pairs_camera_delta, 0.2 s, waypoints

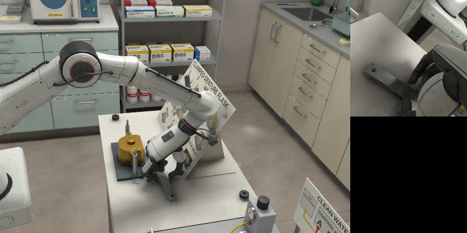R -41 215 1218, -6 85 53, -94 13 -32, 19, tips 24 38 154, 24 95 156, 9 62 105, -14 57 94, -30 55 85. Base. Camera 824, 6 -85 -52

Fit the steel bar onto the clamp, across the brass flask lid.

position x=-1 y=+5 z=+4 rotation rx=+0.5 ry=-0.4 rz=-0.3 grip=-1 thumb thumb_x=+0 thumb_y=+0 thumb_z=+0 index index_x=+0 index_y=+0 index_z=+0 middle middle_x=+0 middle_y=+0 middle_z=-1 ring ring_x=+0 ring_y=+0 ring_z=+0 little little_x=+1 little_y=+0 little_z=+0 | base forward=+0 left=+0 turn_left=+0.0
